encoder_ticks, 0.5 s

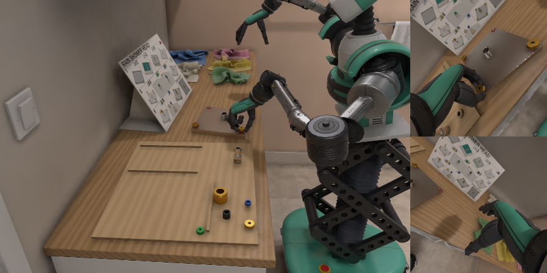R joints 75 99 -35 131 -88 80 -143, 399 -327 239, 0 0 -100, 100 0 0, 96, tips 15 -12 123, 21 106 124, 4 106 125, -13 107 122, -28 104 102. L joints 74 53 -74 132 46 -76 57, 436 78 37, -1 0 -100, -94 35 1, 16, tips 17 -33 124, 23 -64 125, 6 -64 124, -10 -40 63, -21 -40 57. Torso joints 211. Base. Camera 446 1185 625, 10 -87 -49, -100 -10 -3
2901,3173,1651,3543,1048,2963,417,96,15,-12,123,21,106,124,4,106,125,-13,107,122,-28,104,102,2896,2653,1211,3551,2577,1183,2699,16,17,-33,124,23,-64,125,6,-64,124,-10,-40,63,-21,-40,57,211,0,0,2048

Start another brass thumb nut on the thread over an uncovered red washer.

2901,3172,1652,3543,1047,2964,418,96,15,-12,123,21,106,124,4,106,125,-13,107,122,-28,104,102,2935,2683,1214,3370,3098,1370,1796,1,16,-43,120,23,-57,123,6,-58,122,-10,-40,59,-21,-40,54,211,0,0,2048
